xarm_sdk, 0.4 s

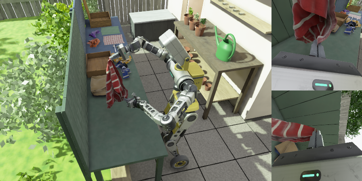R 557 -99 1345, 93 7 -36, 35 6 93, 2. L 487 -2 999, 56 -77 -30, -82 -55 -14, 2. Base. Camera 591 1146 2112, -12 -74 -66, -98 19 -3
right.set_servo_cartesian([556.7, -98.9, 1344.9, 110.9, 1.8, 94.8])
right.set_gripper_position(14)
left.set_servo_cartesian([486.7, -2.3, 999.3, -154.7, -70.9, -80.4])
left.set_gripper_position(15)
base.move(0.0, 0.0, 0.0)

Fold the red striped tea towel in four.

right.set_servo_cartesian([559.9, -103.6, 1336.7, 106.9, -13.8, 101.4])
right.set_gripper_position(1)
left.set_servo_cartesian([481.4, 11.9, 1010.4, -160.3, -68.0, -73.9])
left.set_gripper_position(0)
